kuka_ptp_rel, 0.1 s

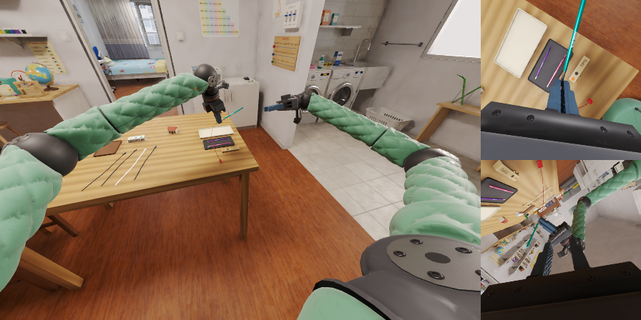R joints 51 72 -42 92 -20 72 123, 749 -459 223, 8 99 -8, -93 10 35, 30. L joints 89 7 -76 82 -104 86 -6, 837 -245 172, 24 -24 -94, -96 -20 -20, 3. Torso joints 475. Camera 140 -43 487, 72 -33 -61, -41 -91 0

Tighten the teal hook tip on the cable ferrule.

R: PTP_REL {A1 0.10, A2 -0.10, A3 -0.08, A4 -0.22, A5 0.19, A6 0.45, A7 0.33}
L: PTP_REL {A1 -0.54, A2 0.18, A3 0.32, A4 -0.77, A5 0.17, A6 0.82, A7 6.65}
L: GRIP(0.3)
